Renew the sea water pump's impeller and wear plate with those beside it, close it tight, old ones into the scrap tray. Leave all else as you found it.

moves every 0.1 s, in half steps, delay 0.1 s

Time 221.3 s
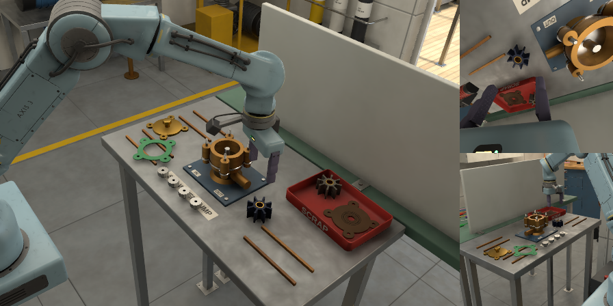C538 R518658439500600500461500592068e443580424

R505578494
R501552498
R497526501
R499508502
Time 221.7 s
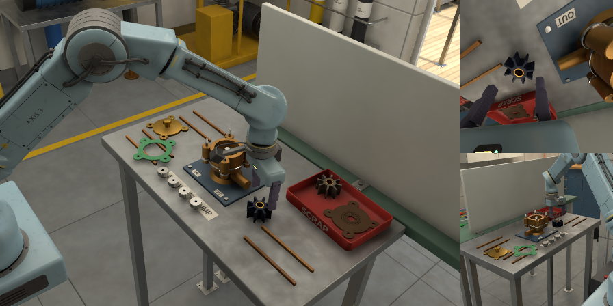C538 R519671439500600500462500592068e447584425

hold
hold
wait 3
R497512501500504500500
R494524499500506500500
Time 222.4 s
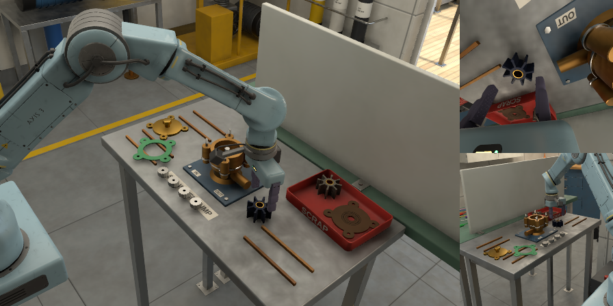C538 R519671439500600500463500593068e447584425

R496526498500504500500
R499520497500502500489
R501514494
R505508491500500500482
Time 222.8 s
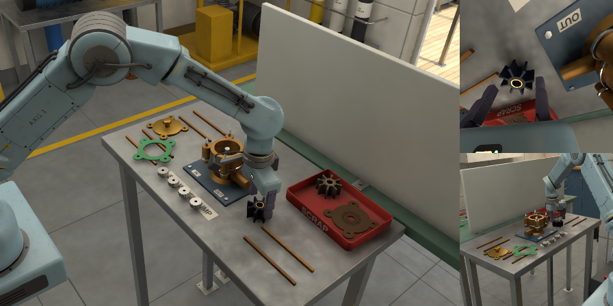C538 R518676438500600500465500593058e449585425

R505504491
hold
R502504496500500500494
hold
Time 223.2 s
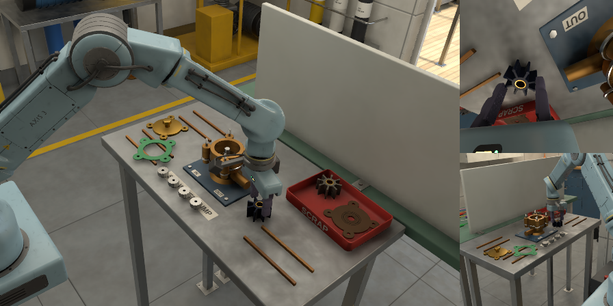C538 R519676437500600500464500593049e449585424

hold
hold
R501484498
R501464498
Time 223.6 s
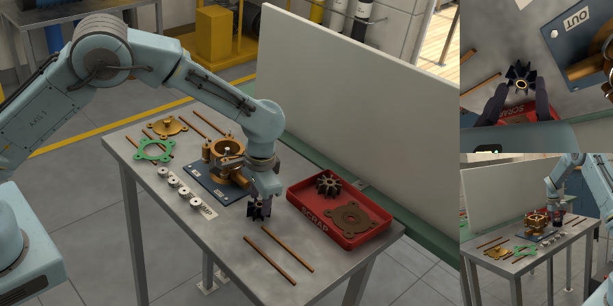C538 R519675437500600500464500593047e449585424

R500436500
R499418502
R499406502
R495404504500498500500
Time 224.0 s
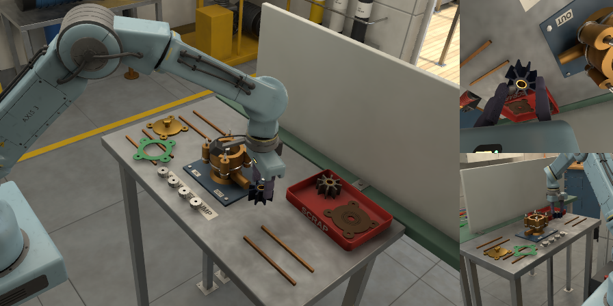C538 R519658437500600500465500594047e443580424

R483422525500492500500
R468444549500486500500
R457472568500480500500
R449492577500478500500
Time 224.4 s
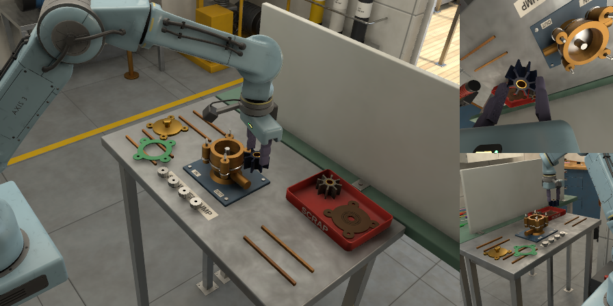C538 R512646446500600500455500590047e436574426

R448500581500476500500
R448502581500476500500
R454514569500478500500
R463528555500484500500
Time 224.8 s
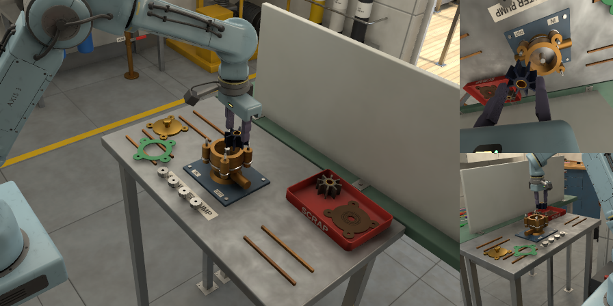C538 R501647463500600500440500580047e430571432

R479534532500492500500
R491530513500496500500
R499518502
R500506500
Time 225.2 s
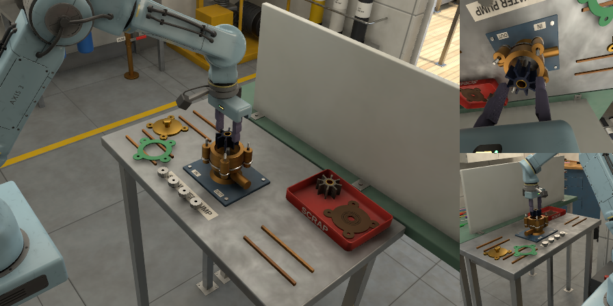C538 R499653467500600500437500578047e430572434

hold
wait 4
R502504501
R502508501
R502510501
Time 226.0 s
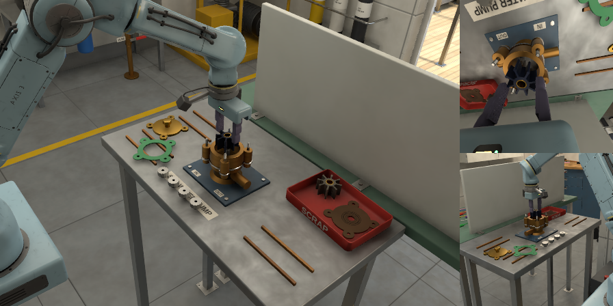C538 R499654468500600500437500578047e431573434

R500510500
R498510499
R497512501
R497520501
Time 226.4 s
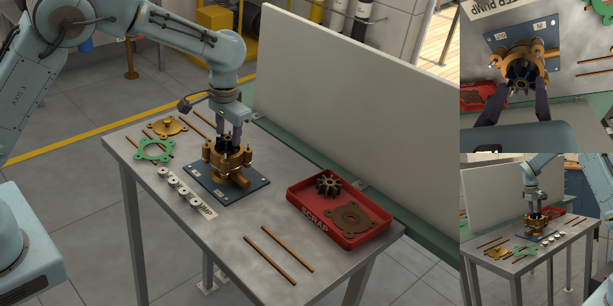C538 R499655468501600500437501578048e431573434

R499526502
R500530500
R501530498
R501522498
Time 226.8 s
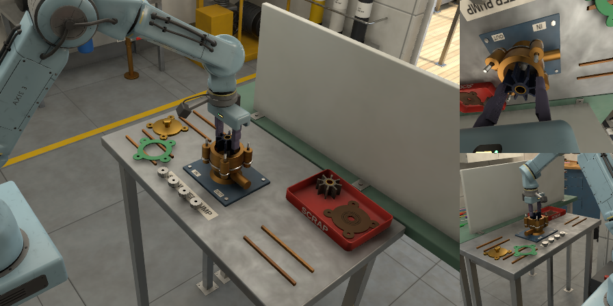C538 R498659468502600499437501578048e432574435

R501518498
hold
hold
hold
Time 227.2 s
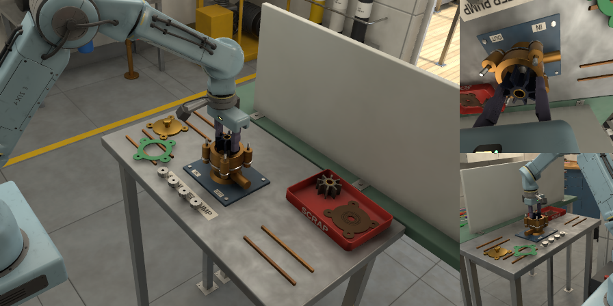C538 R498660468501600499437501578048e432574435

R502500501500500500500
hold
hold
hold
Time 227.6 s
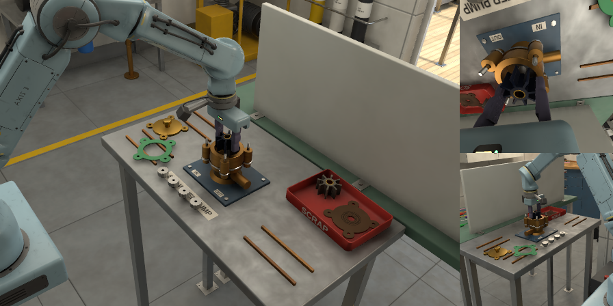C538 R499660468502600499437502578047e432574435

hold
R500504500
R500510500
hold
hold
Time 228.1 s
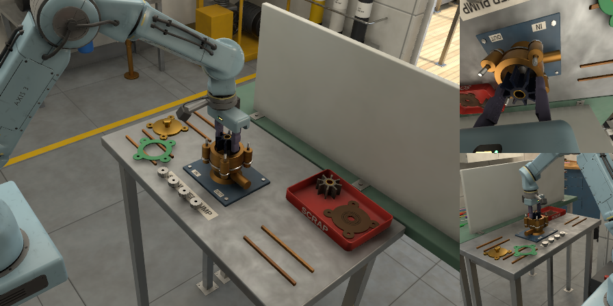C538 R499660468502600499437502578048e432574435

hold
R499502497
R499498497
R500492496502500501500
R502490496503500499503
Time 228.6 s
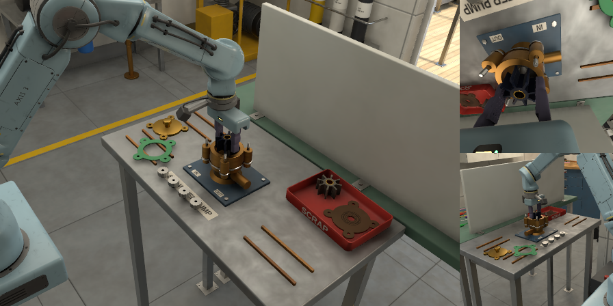C538 R499660468502600500437501578047e432574435

R501494498
hold
R500500500500500500497
hold
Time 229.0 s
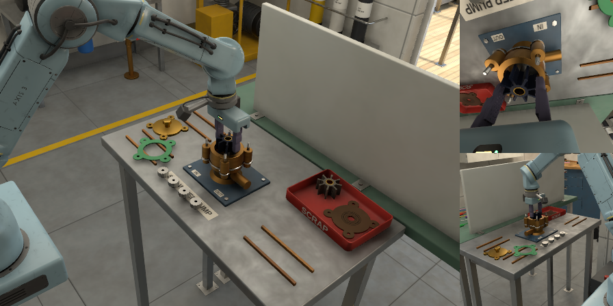C538 R499659468502600500437501578050e432573434

hold
hold
hold
hold
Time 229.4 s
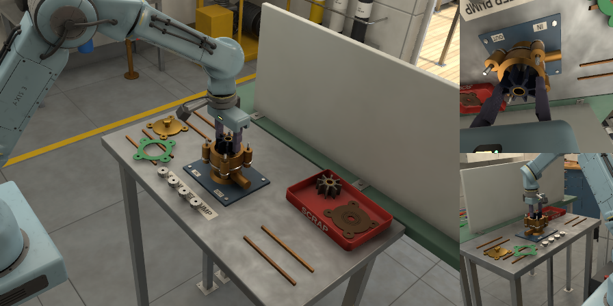C538 R499659468502600501437501578052e432573434

R500500500500500500504
hold
hold
hold
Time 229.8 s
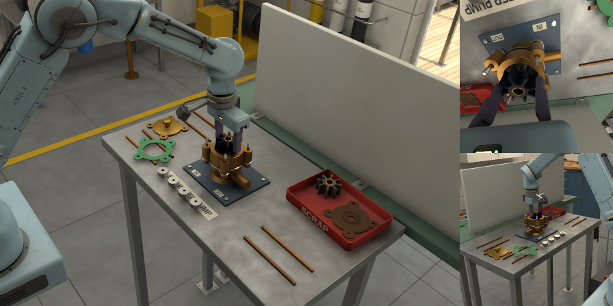C538 R498659468502600501437500578054e432573434

hold
R500502500499500497500
R500506500500500496490
R498510499502500496500
R499512497
R500508500
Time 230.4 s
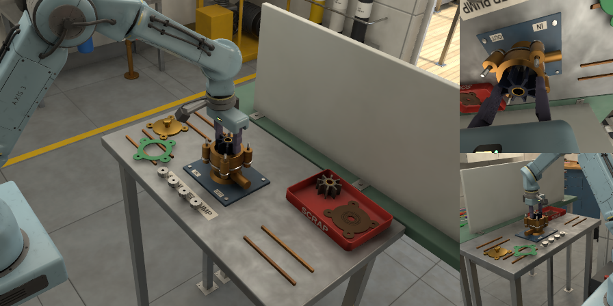C538 R498660468504600501437501578054e431573434

hold
hold
hold
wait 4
R500500500501500498510
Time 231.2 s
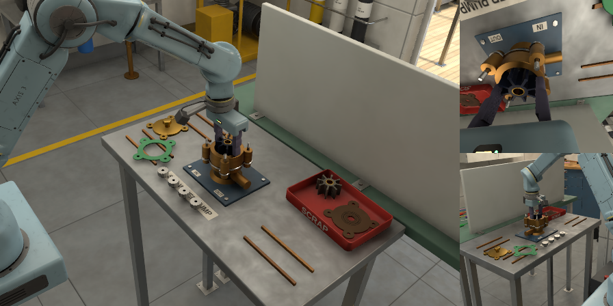C538 R498661468504600501437501578054e432573434

R500500500501500498508
hold
hold
hold
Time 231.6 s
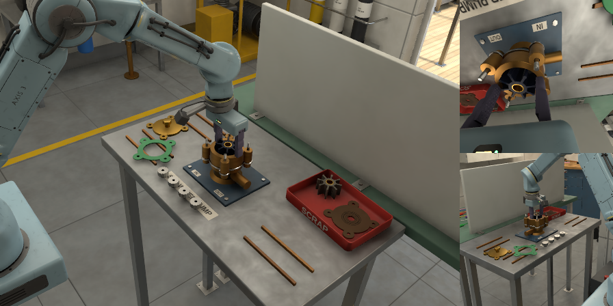C538 R498661468505600502437502578062e431573434

hold
hold
R501500498
hold
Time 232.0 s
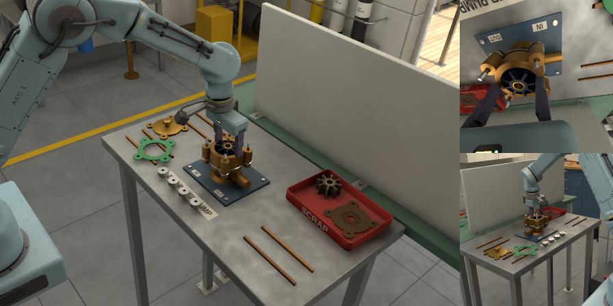C538 R498661468505600502437502578062e431573434

hold
hold
hold
hold
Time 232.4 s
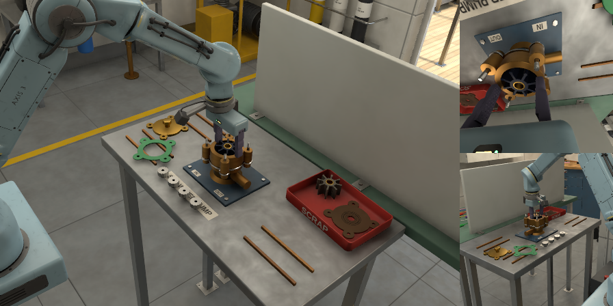C538 R498661468505600502437501578062e431573434

hold
R497492501499500502500
R496484503498500504500
R496480503497500505500
R497480501496500507500
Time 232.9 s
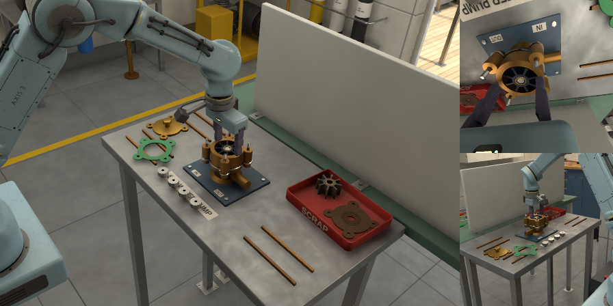C538 R498659468503600501437501578062e431573434

R499488502
hold
R500500500
hold
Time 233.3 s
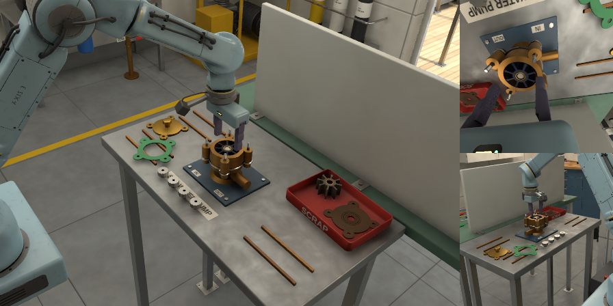C538 R498657468500600500437500578062e431573434

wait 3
R490480502
R476464503500500500494
R445470510
R417488518500500500489
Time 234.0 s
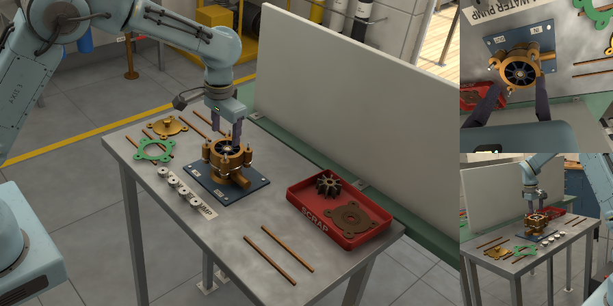C538 R494652469500600500437500578058e425569433

R399496523
R395498521500500500494
R395500521
R395500521499500502494
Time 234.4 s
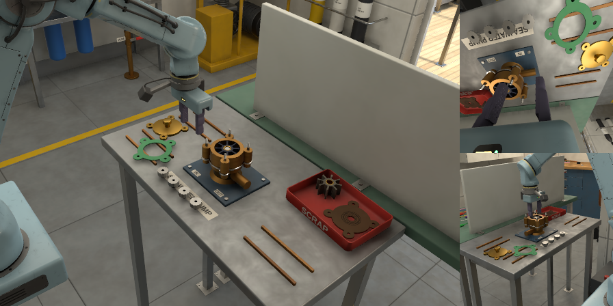C538 R472651473501600500437500578044e410562432

R398502520
R401508522
R418534516
R443566511
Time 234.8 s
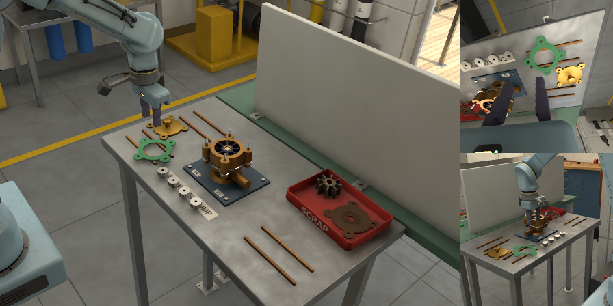C538 R450653478500600500437500578038e400558430

R470590505
R492594503500498500497
R500576500
R500552500
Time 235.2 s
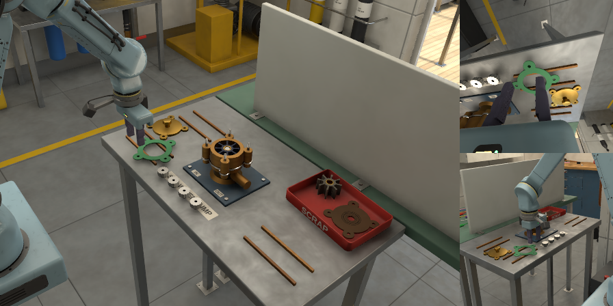C538 R444672479500600499437500577035e408562438

R500526500
hold
hold
hold
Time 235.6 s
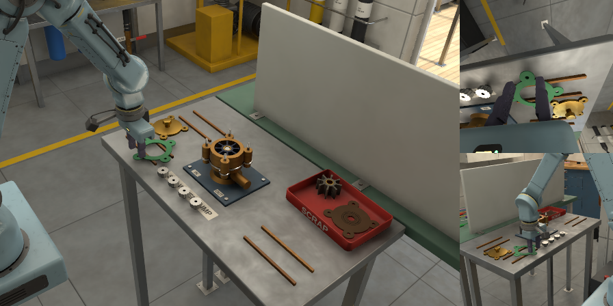C538 R444677479500600500437500577035e410563440

hold
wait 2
R500514500
R500526500500498500496
R502526496
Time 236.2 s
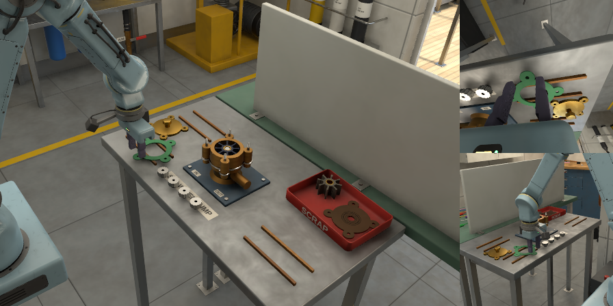C538 R444679479500600500436500577035e411564441

R504520493
R505510496
hold
R500500500
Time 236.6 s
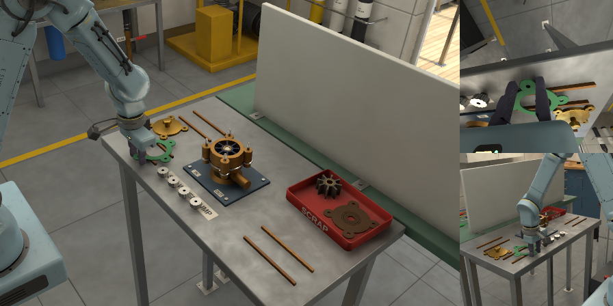C538 R445682478500600500436500577031e413565442

R500500500500500500492
hold
hold
hold
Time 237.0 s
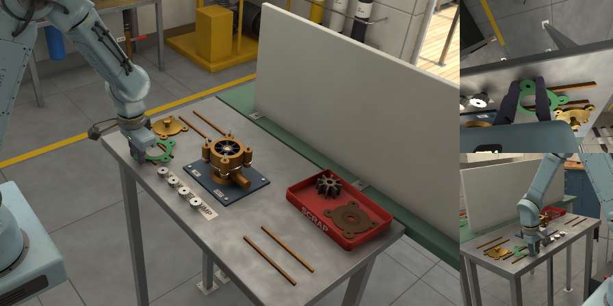C538 R445682478500600500436500577026e413565442

R500500500500500500495
hold
hold
hold
R500478500
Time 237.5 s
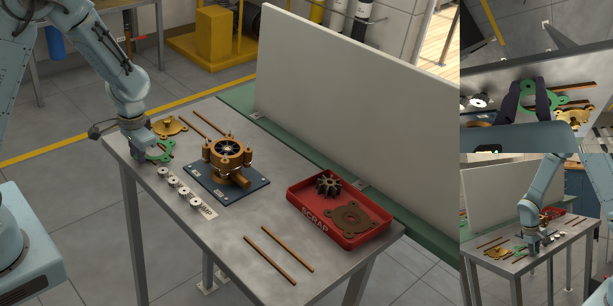C538 R445682478500600500436500577026e413566442

R500452500
R498424499
R500406500
R505398498500504500500
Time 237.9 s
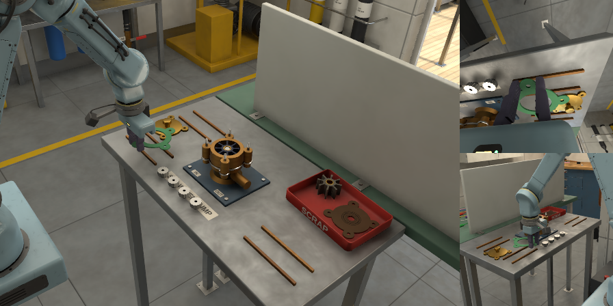C538 R445667478500600500436501577026e404560434

R518402496500510500500
R548430489500524500500
R579460482500538500500
R599484478499546502500
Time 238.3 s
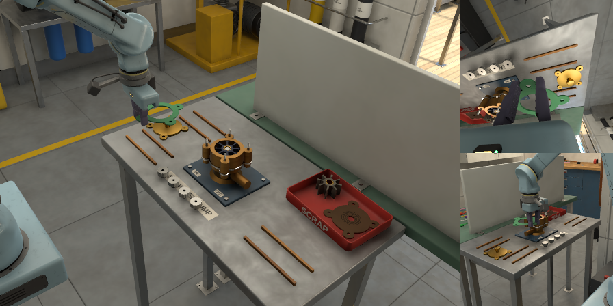C538 R455651476501600500451500587026e401558430

R602496476500550500500
R602502476501552498500
R599502477500550500500
R597504477500548500500
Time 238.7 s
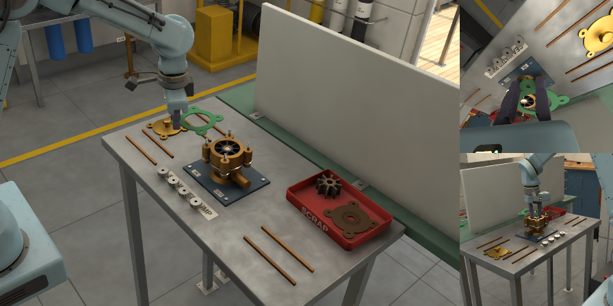C538 R477650470500600499487500599026e414564434

R584510480501542498500
R556524486501528498500
R526532493500514500500
R508522497
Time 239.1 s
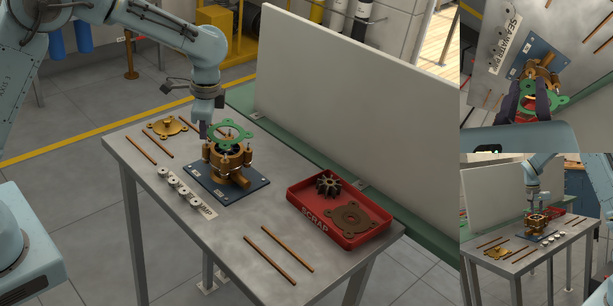C538 R490655467500600500510500599026e423569437

hold
hold
hold
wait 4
R499502502500502500500
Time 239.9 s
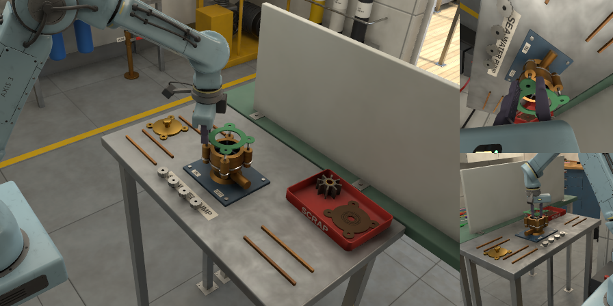C538 R490656467500600500510500599026e424569437

R499506502500504500500
R500510500
R503510499
R500508500
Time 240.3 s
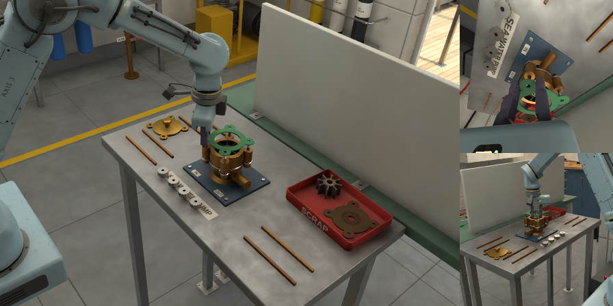C538 R490658467500600500512500599026e424569437

R500508500
R500510500
R500510500
R500510500
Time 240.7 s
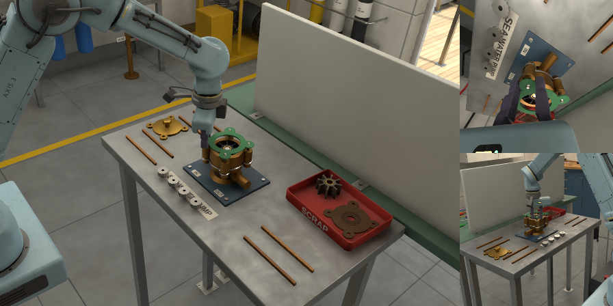C538 R490660467500600500512500599026e425570438

R500510500
R500510500
R500508500
R500508500
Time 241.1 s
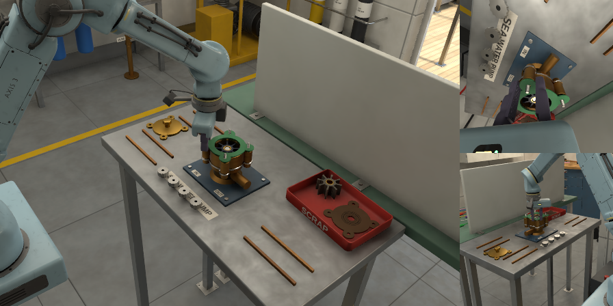C538 R490662467500600500512500599026e426571438

R500506500
hold
hold
R500500500500500500510
hold
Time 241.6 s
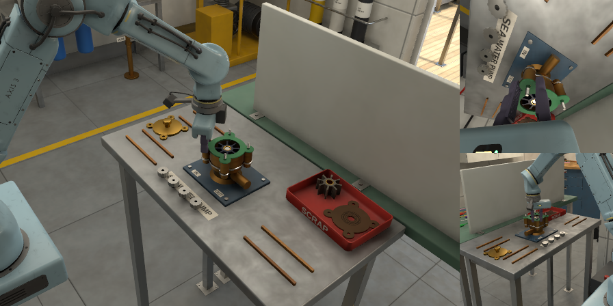C538 R490662467500600500512500599026e426571438

hold
hold
hold
hold
R500478504
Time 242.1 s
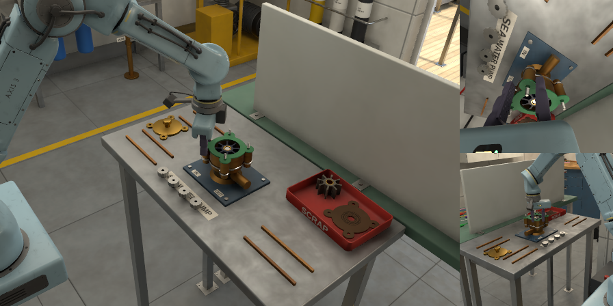C538 R490662467500600500512500599036e426571438

R495454513500496500500
R478446538500484500500
R459454562500470500500
R446472580500462500500
